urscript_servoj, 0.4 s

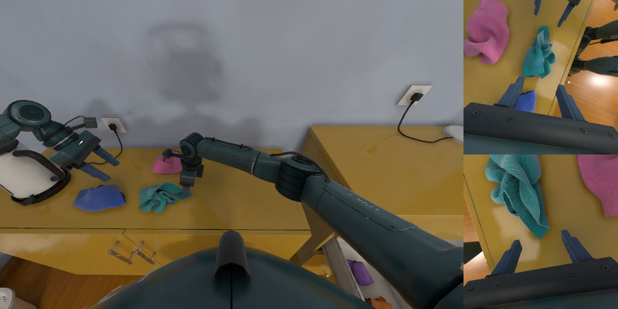R joints 67 -12 -82 54 71 -74 -26, 471 168 299, 0 25 -97, 100 -1 0, 73. L joints 67 76 -66 91 109 -85 -67, 437 385 428, 1 -42 -91, -98 -17 7, 59. Torso joints 428. Base. Head 0 43. Camera 112 0 798, 73 0 -68, 0 -100 0
servoj([1.1703, -0.2051, -1.4255, 0.9384, 1.2362, -1.2867, -0.4556]) # right
rq_move(87) # right
servoj([1.1713, 1.3234, -1.1561, 1.5836, 1.8981, -1.4877, -1.1626]) # left
rq_move(119) # left
set_torso([0.428])
set_base([0.000, 0.000, 0.0000])
set_head([-0.0013, 0.7516])

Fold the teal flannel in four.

servoj([1.1513, -0.2275, -1.4339, 0.8984, 1.2249, -1.2637, -0.4693]) # right
servoj([1.1721, 1.3227, -1.1563, 1.5834, 1.8967, -1.4886, -1.1602]) # left
set_base([0.000, 0.000, 0.0001])
set_head([0.0001, 0.7516])
